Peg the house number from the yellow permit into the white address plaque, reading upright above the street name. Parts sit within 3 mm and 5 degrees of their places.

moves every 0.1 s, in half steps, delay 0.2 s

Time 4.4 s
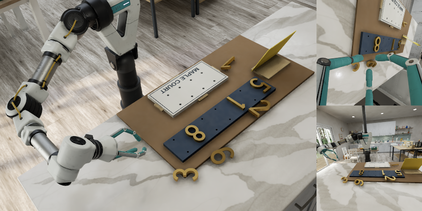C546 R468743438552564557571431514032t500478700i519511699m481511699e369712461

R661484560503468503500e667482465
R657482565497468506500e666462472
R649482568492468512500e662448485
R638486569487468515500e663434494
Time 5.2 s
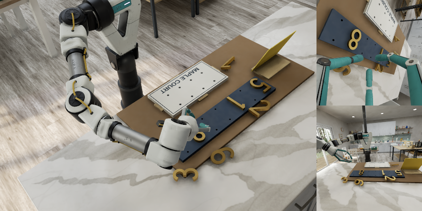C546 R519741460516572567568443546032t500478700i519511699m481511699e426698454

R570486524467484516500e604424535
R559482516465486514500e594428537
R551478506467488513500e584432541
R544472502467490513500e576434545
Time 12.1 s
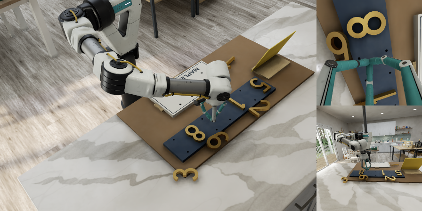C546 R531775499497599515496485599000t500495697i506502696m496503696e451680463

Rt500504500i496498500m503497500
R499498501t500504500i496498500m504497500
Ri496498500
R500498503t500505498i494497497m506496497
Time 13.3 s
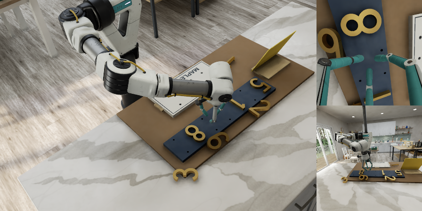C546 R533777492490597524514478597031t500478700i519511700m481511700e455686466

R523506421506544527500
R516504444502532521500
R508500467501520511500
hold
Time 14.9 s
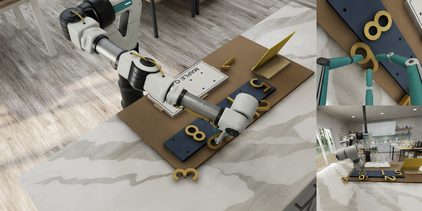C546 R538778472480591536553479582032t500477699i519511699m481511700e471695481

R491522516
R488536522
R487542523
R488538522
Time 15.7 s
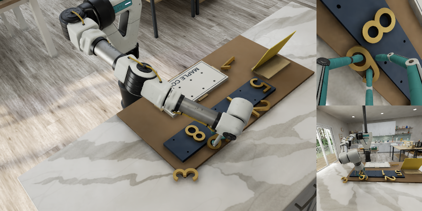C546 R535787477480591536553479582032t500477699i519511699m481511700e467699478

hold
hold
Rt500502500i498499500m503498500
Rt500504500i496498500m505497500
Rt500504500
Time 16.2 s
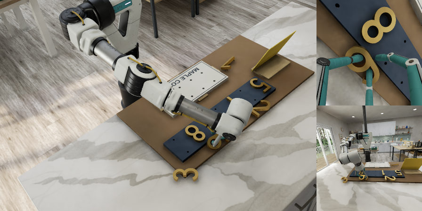C546 R535788477480591536553479582031t500478699i519511699m481511700e467699478

Rt500504500i496498500m505497500
Rt500504500i496498500m505497500
Rt500504500i496498500m501499499
Rt500501500i498499500m502498499
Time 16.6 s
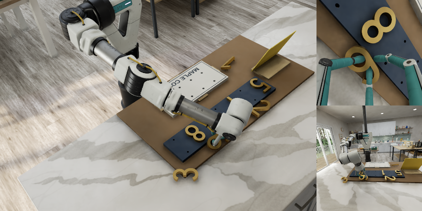C546 R535788477480591536553479582019t500483699i515508700m487508700e467699478

Rt500506497i491495496m510494496
Rt500512495i484490493m518490493
Rt500516494i480487491m521488491
R497496503
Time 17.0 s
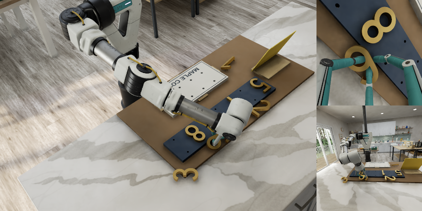C546 R535788477480591536553479582015t500485698i513508699m489506699e467699478

R500482500m519490492
R501462499
R502438510498492496500
R500426527500482492500
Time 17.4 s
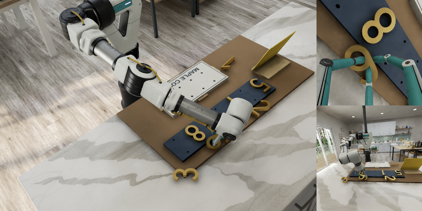C546 R535785476480591536553479582015t500485698i513508699m490505699e467698477

R490438564498462482500
R479462600499446475500
R472482629499432469500
R470490643499426469500
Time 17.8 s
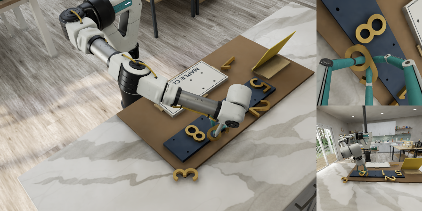C546 R534776484481593531534476591015t500485698i513508699m490505699e460689470

R470494649496422469500
R469494650496422472500i481486491m519491492e497476497
R469494650494420473500e512472508
R469496650493420475500
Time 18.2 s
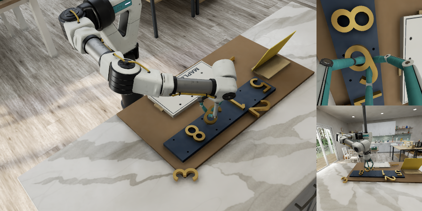C546 R529775511488597520480478595015t500485698i513507699m490505699e456684467

R469496650492420476500
R469496650491420481500
R467496649489418482500
R469498647488418484500
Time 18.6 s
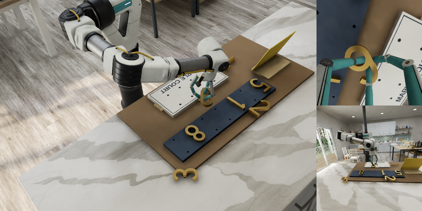C546 R525775533493599512440487579015t500485698i513507699m490505699e462679471

R471508633488426486500
R476524616490436491500
R481536580491456495500m518492492
R489538544497476497500
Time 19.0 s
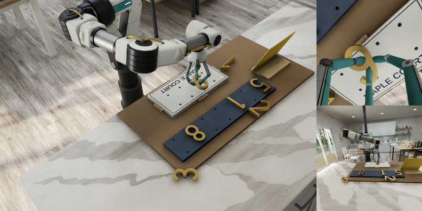C546 R520777556499600502411498545015t500485698i513507699m490505699e475677483

R495528517
hold
R500502503500500500500
hold
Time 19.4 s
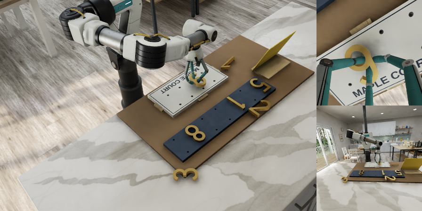C546 R519782561500600501406499535015t500485698i513507699m490506699e478680487

R499498504
R499498501499500499500
R499498501
hold
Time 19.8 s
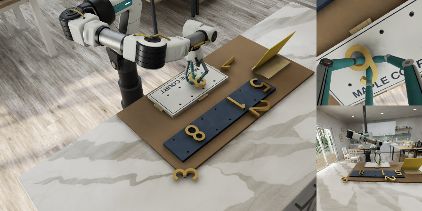C546 R519782561500600501406500535015t500485698i513507699m490506698e478680488

hold
Ri481485490m518492493
hold
R503500503
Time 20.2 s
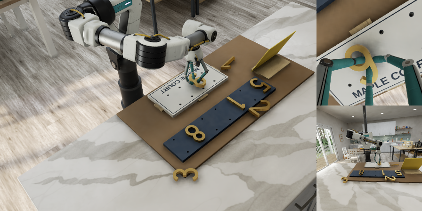C546 R519782561500600500406500535015t500485698i513507699m490506699e478679488

hold
hold
hold
R497500503500496500500
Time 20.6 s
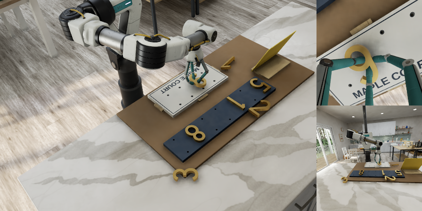C546 R519782561500600500406500535015t500485698i513507699m490506699e478679488

R496502504499492499500
R495506506497490497500
R495506506497490497500
R496508504
R500510503
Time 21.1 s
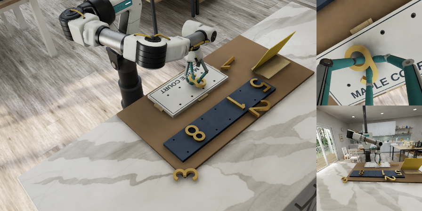C546 R519783561501600499405501531015t500485698i513507699m490506699e479680489

R500512503
R500514503t501514495i480486491m517492493
R500514503
R500512503
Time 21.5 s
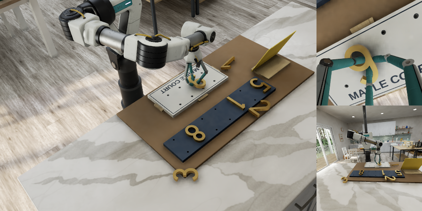C546 R518786561501600499404502529015t500485698i513507699m490506699e479681489

hold
hold
Rt501514495m516493494
hold
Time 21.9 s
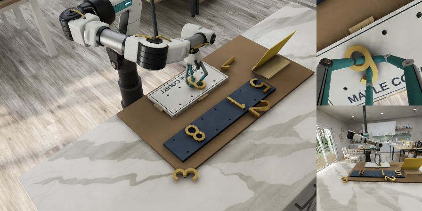C546 R518787561501600499404502529015t500485698i513507699m490506699e479682489

hold
Rt500507498i490493496m508496497
Rt500499500i500499500m501500500
Ri501500500m499500500
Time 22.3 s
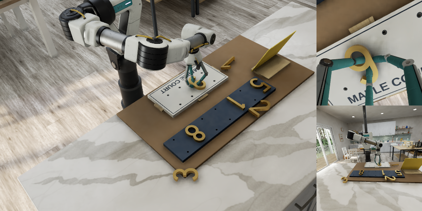C546 R518787561501600499404502529015t500485698i513507699m490506699e479682489

R499500501t500499500i501501500m499501500
Rt500499500i501501500m498501500
Rt500498500i502501500m498502500
Rt500496500i503502500m496502500
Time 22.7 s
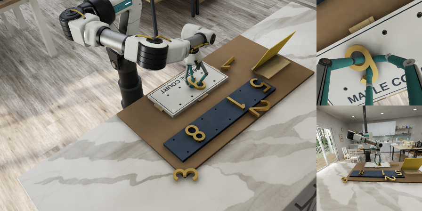C546 R518787561502600499404502529019t500483698i515508699m489506699e479682489

Rt500497500i504502500m496503500
Rt500500499
Rt500502500
R500498503
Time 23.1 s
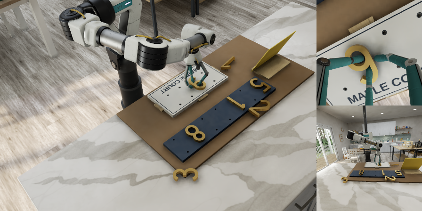C546 R518787561502600499404502529026t500481698i519510699m485509699e479682489

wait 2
R500480503t500499500i499500500m498501500
R499462499t500498500i500500501m497501500
R496442478t500497501i500501501m497501501
R490438448500502500500m498501501
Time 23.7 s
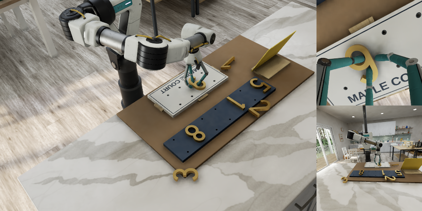C546 R518785561502600499404502529028t500480698i519510699m483510699e479680489

R486452409500506500500
R481474378500508500500
R478492358501508501500e404486410
R477498352501508501500e400486417
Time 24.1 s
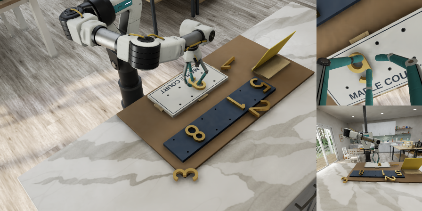C546 R516776545502600499405502532031t500478699i519511700m481511700e469674478

R477500352500510500500e397492423
R477500352499510501500e396498433
R479500354499510501500e398500440
R479500354499508501500e403502449
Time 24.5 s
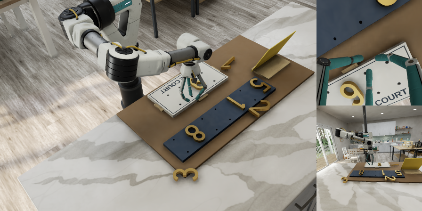C546 R513776521502600500407502537031t500478699i519511700m481511700e452673464

R482496354500508500500e405498456
R479498354500508500500e409502463
R479500354500510500500e416506470
R479498354499510501500e421510474
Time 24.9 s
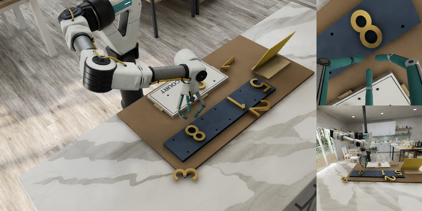C546 R509777495501600500409501541031t500478699i519511700m481511700e435673456

R479500354499508501500e434512480
R479500354499508501500
R480498352499508501500
R479498354499510499500
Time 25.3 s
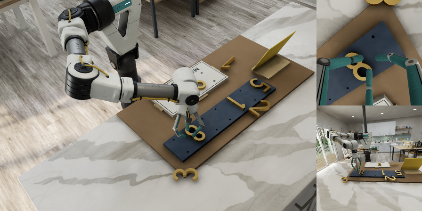C546 R505777469501600501411500546031t500478699i519511700m481511700e423674452

R479502365499508499500
R483508385499508499500
R488518418
R495524452
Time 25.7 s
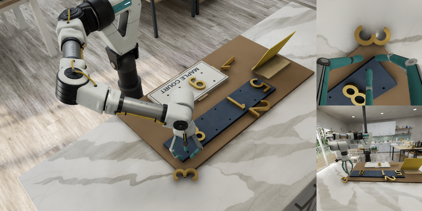C546 R502778445501600501414500551031t500478699i519511700m481511700e417677451

R496520480
R500508494
hold
hold
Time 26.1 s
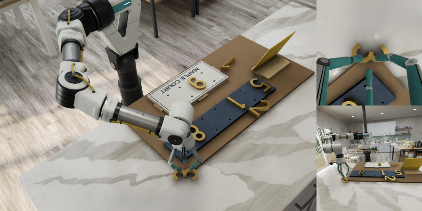C546 R501781438501600500414501551031t500478699i519511700m481511700e417680451

hold
hold
hold
R500496506
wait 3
R497510503499502501500
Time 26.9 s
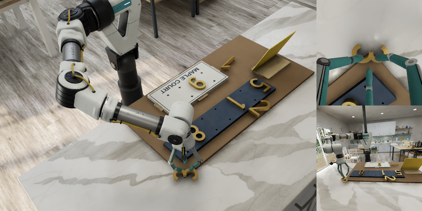C546 R501781439501600500414501551031t500478699i519511700m481511700e417680451

R494522503500502503500
R493540505500502503500
R496546504
R496544504
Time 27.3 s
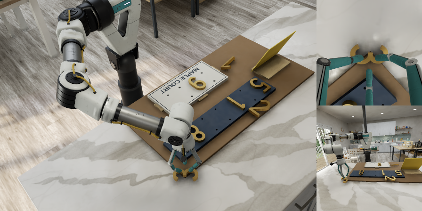C546 R500785439500600500415500552031t500478699i519511700m481511700e417681451

R499532504
R499518504
hold
hold
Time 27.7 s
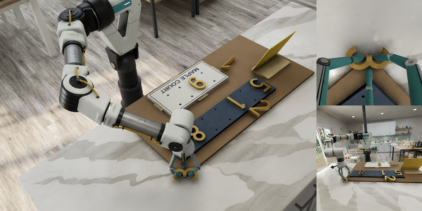C546 R500791439499600500415499552031t500478699i519511700m481511700e418685451

hold
Rt500502500i497498500m503498500
Rt500505500i495497500m505497500
hold
Rt500505500i495497500m505497500
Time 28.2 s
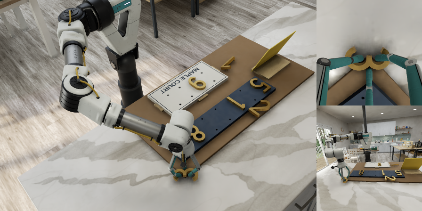C546 R500792439500600500415500552026t500480699i517510700m483509700e418685451

Rt500505500i495497500m505497500
Rt500505500i495497500m505497500
Rt500499500i499500500m505497500
Rt500506498i492495497m508496497
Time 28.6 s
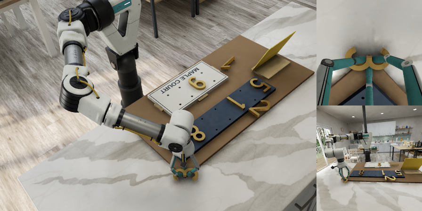C546 R500792439500600500415500552016t500485700i513507701m488507700e418685451

Rt500512495i484490493m515492493
Rt500515494i480489491m517490491
R500494503t500511496i484491493m514492494
R500480503i484490493
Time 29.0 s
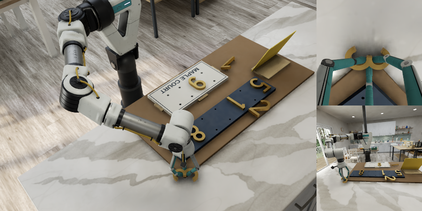C546 R500792439500600500415500552013t500487699i512507700m490506699e418685451

R500460503
R502434504m514493494e489466498
R502416513500496500500
R511420545500480500500t500512496i483488492m516492493
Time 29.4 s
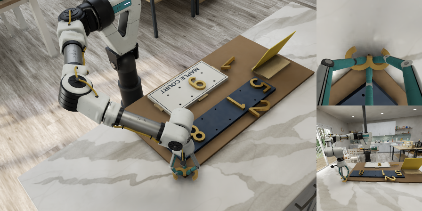C546 R500785439500600500415500552013t500487698i512507700m490506699e417682451

R521438584500462500500t500514495i481487491m518490492
R531464617500444500500t500515495i478486490m520489491
R536480638499434501500
R538492648501430501500e552488512
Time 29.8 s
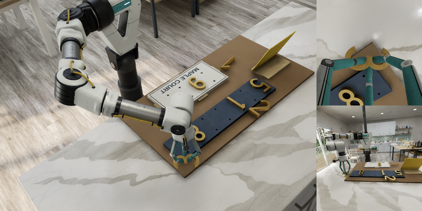C546 R503775450500600500407500536013t500487698i512507700m490505699e418676451

R537496650501428501500e557490514
R537498650501428501500
R537496650500428500500
R537496650501428499500
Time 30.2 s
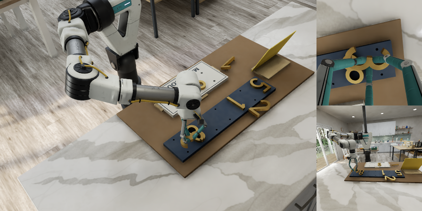C546 R509775475499600500400499493012t500487698i512507700m490505699e428674454

R537496650501428499500
R537496650501428499500
R537498650501428499500
R537498650501430499500
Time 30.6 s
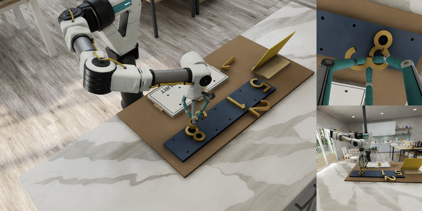C546 R517775504500600500415500447012t500487698i512507700m490505699e443674459

R537498650500430500500e596502561
R537496650500428500500i479485489m520490491
R537496650500428500500
R537498650501428499500
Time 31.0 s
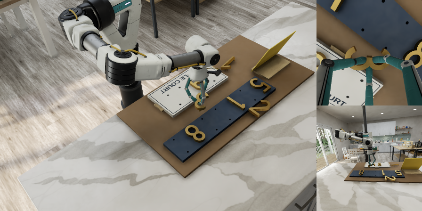C546 R523774529500600500445500416012t500487698i512507699m490505699e460675470

R538498648501428499500
R537498650501428499500
R535500646501430499500
R533510633501436499500
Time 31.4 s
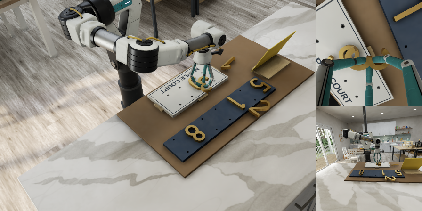C546 R529775552500600500480500402012t500487698i512506699m490505699e476677485

R528524612501446499500
R518536576501464499500
R509538541
R502526515
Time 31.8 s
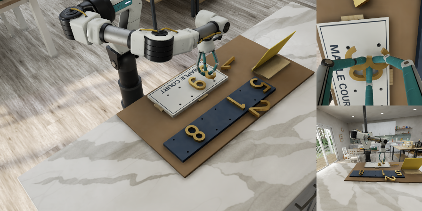C546 R534779573500600501515501401012t500487698i512506699m490505699e486682500

hold
R497502500499500499500
R497498500
hold
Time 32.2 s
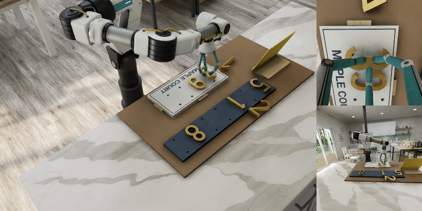C546 R535782574500600501516501401012t500487698i512506699m490505699e487684502

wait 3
R499498499
hold
hold
R497498500
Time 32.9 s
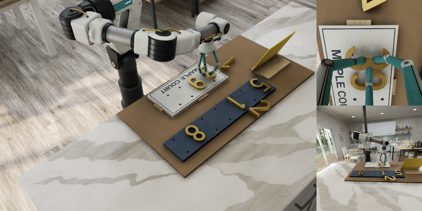C546 R535782573501600500516500401012t500487698i512506699m490505699e487684502

hold
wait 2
R499504504500496497500
R499510507498494496500
R497514506498494496500
